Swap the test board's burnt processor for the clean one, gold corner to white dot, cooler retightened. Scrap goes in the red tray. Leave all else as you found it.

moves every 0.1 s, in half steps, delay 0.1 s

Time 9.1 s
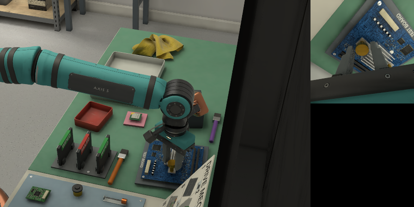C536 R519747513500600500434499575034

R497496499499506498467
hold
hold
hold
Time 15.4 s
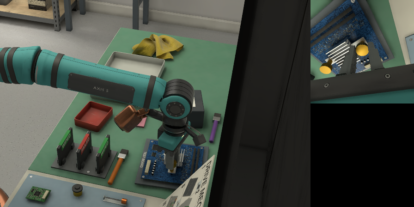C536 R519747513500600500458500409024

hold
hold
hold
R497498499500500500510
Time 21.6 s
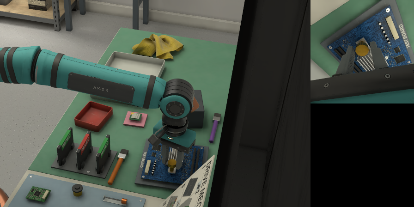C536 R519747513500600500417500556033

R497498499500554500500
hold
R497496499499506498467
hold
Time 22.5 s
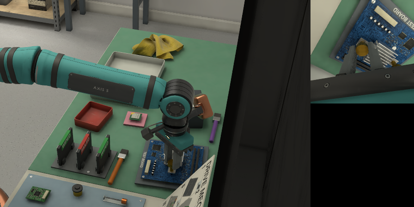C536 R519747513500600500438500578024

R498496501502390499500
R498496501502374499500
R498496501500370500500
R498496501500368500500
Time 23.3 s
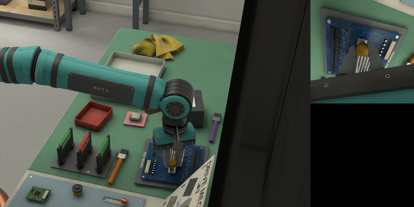C536 R519747513500600500411500455024

R498496501500368500500
R498496501500374500500
R498496501500408500500
R497496499500446500500
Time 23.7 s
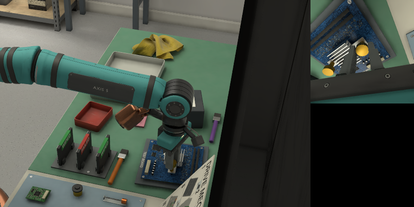C536 R519747513500600500453500412024

hold
hold
hold
hold
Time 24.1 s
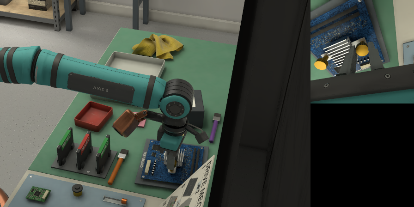C536 R519747513500600500467500406024

R497496499500500500510
R497496499500500500509
hold
hold
R498498501500506500500
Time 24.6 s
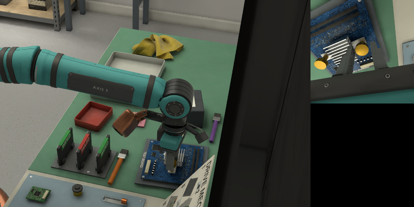C536 R519747513500600500467500406033

R498498501500538500500
R498498501500578500500
R497498499500610500500
R497498499500626500500
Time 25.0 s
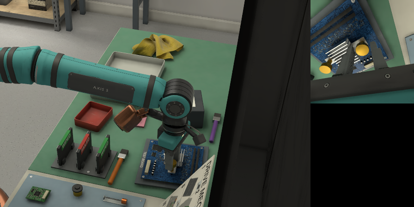C536 R519747513500600500440500420033

R497498499502632499500
R497496499502632499500
R497496499502632499500
R497496499500632500500
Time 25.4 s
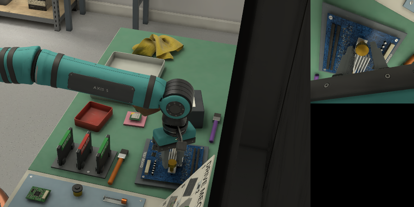C536 R519747513500600500405500470033

R497498499500634500500
R498498501500634500500
R498498501499634498500
R498498501499626498500
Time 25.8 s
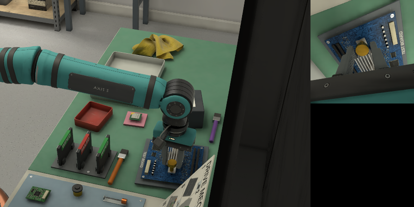C536 R519747513499600500412499548033

R497498499499592498500
R497496499499554498500
hold
R499496498500506500467
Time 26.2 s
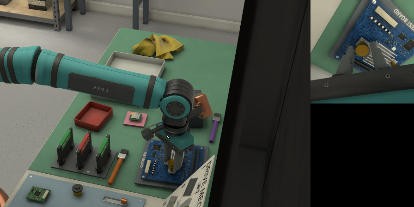C536 R519747513500600500438500579033

hold
hold
hold
R498498501502494499500
R498498501502460499500
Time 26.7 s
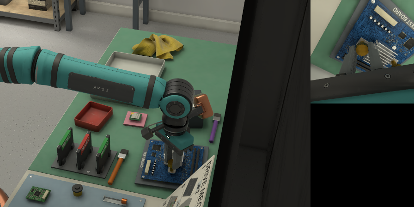C536 R519747513500600500438500579024

R498498501502422499500
R497498499502388499500
R497498499500374500500
R497498499500370500500
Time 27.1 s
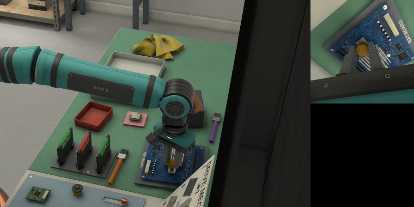C536 R519747513500600500413500549024

R497498499500368500500
R497498499500368500500
R497498499500366500500
R497498499500366500500
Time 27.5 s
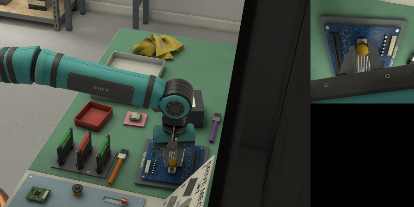C536 R519747513500600500404500472024

R497498499500366500500
R497498499500368500500
R497498499500374500500
R497498499500408500500
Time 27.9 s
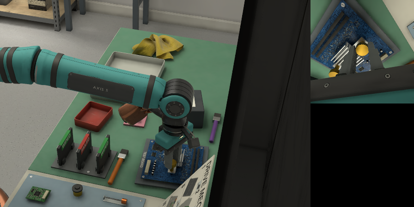C536 R519747513500600500446500416024

R497498499500446500500
hold
hold
hold
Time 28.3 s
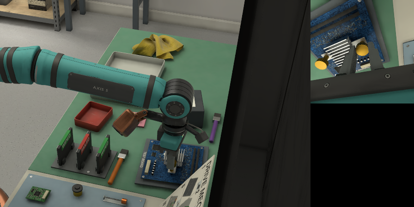C536 R519747513500600500467500406024

hold
R497498499500500500510
R497498499500500500509
R497498499500506500500
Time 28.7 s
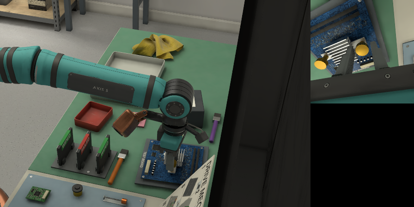C536 R519747513500600500467500406033

R498496501500540500500
R498496501500578500500
R498496501500610500500
R497498499500626500500
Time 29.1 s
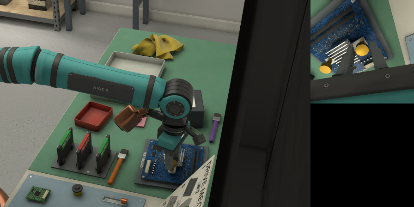C536 R519747513500600500440500420033

R497498499500630500500
R497498499500632500500
R497498499502632499500
R499498498501634497500
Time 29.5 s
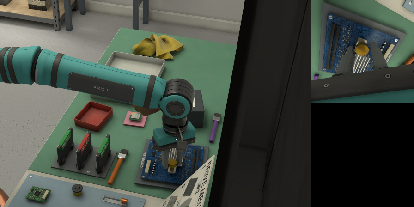C536 R519747513499600500405499470033

R499498498501634497500
R497496499500634500500
R498496501500632500500
R498496501500626500500
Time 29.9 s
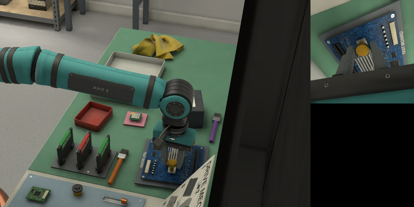C536 R519747513499600500412500548033

R498498501499592498500
R497498499499554498500
hold
R497498499500506500467
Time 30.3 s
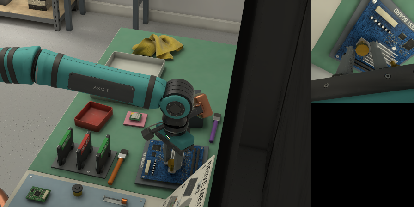C536 R519747513500600500438500579033

hold
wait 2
R497498499500494500500
R497498499500460500500
R497496499500422500500
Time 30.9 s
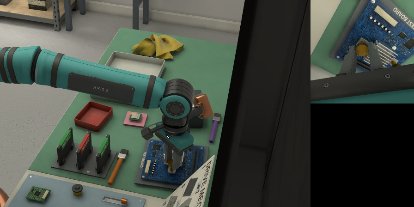C536 R519747513500600500438500579024

R497496499500390500500
R498496501500374500500
R498496501500370500500
R498496501500368500500
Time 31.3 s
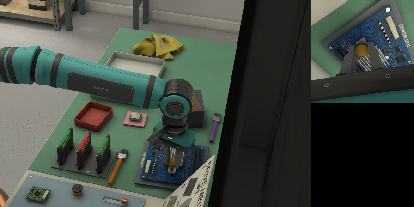C536 R519747513500600500409500541024

R497496499500368500500
R497496499500366500500
R497496499500366500500
R497496499500366500500
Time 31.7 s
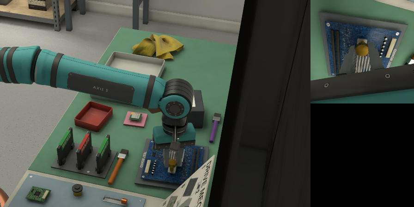C536 R519747513500600500407500463024

R497496499500368500500
R497498499500374500500
R497498499500408500500
R497498499500446500500
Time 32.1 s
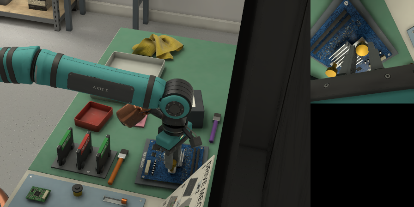C536 R519747513500600500453500412024

hold
hold
hold
hold
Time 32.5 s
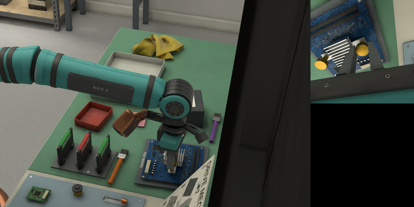C536 R519747513500600500467500406024

R497498499500500500510
R497498499500500500509
hold
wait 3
R498496501500506500500
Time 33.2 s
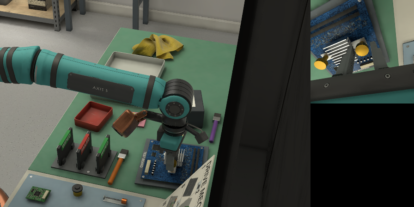C536 R519747513500600500467500406033

R498496501500538500500
R498496501500578500500
R497496499500610500500
R497498499500626500500
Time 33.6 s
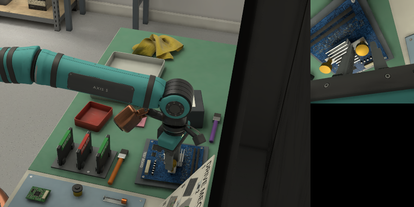C536 R519747513500600500447500415033

R497498499500632500500
R497498499502632499500
R499498498502634499500
R499496498502632499500
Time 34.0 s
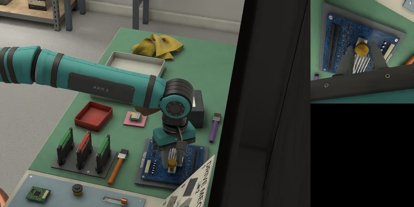C536 R519747513500600500402500478033

R497496499500632500500
R498496501500632500500
R498498501499634498500
R498498501499626498500
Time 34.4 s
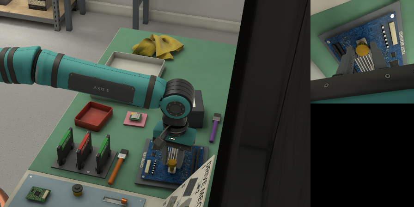C536 R519747513499600500412499548033

R497498499499594498500
hold
hold
R497498499502506499467
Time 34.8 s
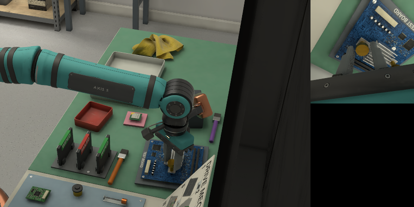C536 R519747513500600500438500578033

hold
hold
R497498499500500500500
R499498498500494500500
R499498498500460500500
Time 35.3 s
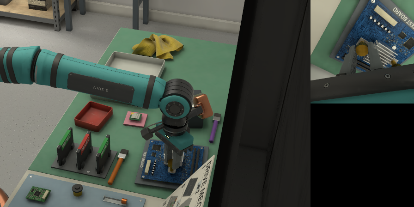C536 R519747513500600500438500579023

R499498498500422500500
R499496498500388500500
R500496500500374500500
R498496501500368500500
